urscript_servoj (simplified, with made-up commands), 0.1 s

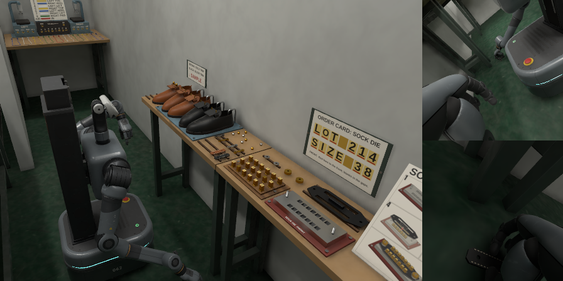R joints -25 14 -4 79 -22 -25 54, 337 -417 0, 0 0 -100, 85 -53 0, 8, tips 17 28 108, 25 61 109, 6 44 69, -13 40 61. L joints -44 55 62 129 120 -104 -67, 250 441 476, 2 0 -100, -21 98 0, 45, tips 17 -4 124, 27 -88 125, 6 -44 75, -13 -40 66. Torso joints 107. Base. Camera -140 -1425 1485, 42 77 -48, 88 -47 3
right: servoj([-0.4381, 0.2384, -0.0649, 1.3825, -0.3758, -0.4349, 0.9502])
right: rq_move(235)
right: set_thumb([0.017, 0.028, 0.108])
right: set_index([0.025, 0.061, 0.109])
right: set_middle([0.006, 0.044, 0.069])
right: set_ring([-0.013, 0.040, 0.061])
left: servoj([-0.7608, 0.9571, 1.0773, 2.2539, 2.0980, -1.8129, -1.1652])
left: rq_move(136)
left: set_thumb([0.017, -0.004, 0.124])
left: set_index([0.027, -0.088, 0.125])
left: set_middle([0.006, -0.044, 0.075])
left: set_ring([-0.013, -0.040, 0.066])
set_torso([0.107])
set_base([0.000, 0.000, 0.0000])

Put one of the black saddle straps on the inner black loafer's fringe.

right: servoj([-0.4636, 0.2577, -0.0763, 1.4408, -0.3488, -0.4665, 0.9405])
right: rq_move(255)
right: set_thumb([0.018, 0.034, 0.106])
right: set_index([0.024, 0.054, 0.106])
right: set_middle([0.006, 0.044, 0.066])
right: set_ring([-0.013, 0.040, 0.058])
left: set_middle([0.006, -0.044, 0.074])
left: set_ring([-0.013, -0.040, 0.067])
set_base([0.000, 0.000, -0.0004])
